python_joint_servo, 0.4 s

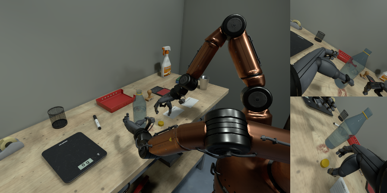R joints 25 13 9 136 45 -22 -53, 422 -291 80, 6 4 -100, 94 -34 4, 50, tips 12 8 104, 20 70 106, 5 70 106, -9 34 55. L joints -5 65 11 84 -77 -46 108, 557 -184 134, -28 -96 -9, -96 28 0, 81, tips 13 10 103, 18 -89 104, 3 -89 105, -11 -90 102. Torso joints 137. Camera 533 496 614, -2 -88 -48, -100 3 -2
right.servo_j([0.431, 0.223, 0.157, 2.381, 0.785, -0.386, -0.917])
right.gripper.move(0.050)
right.move_thumb(0.012, 0.008, 0.104)
right.move_index(0.020, 0.070, 0.106)
right.move_middle(0.005, 0.070, 0.106)
right.move_ring(-0.009, 0.034, 0.055)
left.servo_j([-0.095, 1.141, 0.193, 1.473, -1.335, -0.800, 1.888])
left.gripper.move(0.081)
left.move_thumb(0.013, 0.010, 0.103)
left.move_index(0.018, -0.089, 0.104)
left.move_middle(0.003, -0.089, 0.105)
left.move_ring(-0.011, -0.090, 0.102)
torso.move(0.137)

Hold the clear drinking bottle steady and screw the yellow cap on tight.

right.servo_j([0.393, 0.279, 0.127, 2.369, 0.813, -0.397, -1.015])
right.move_index(0.020, 0.071, 0.106)
right.move_middle(0.005, 0.071, 0.106)
left.servo_j([-0.113, 1.197, 0.201, 1.396, -1.368, -0.812, 1.949])
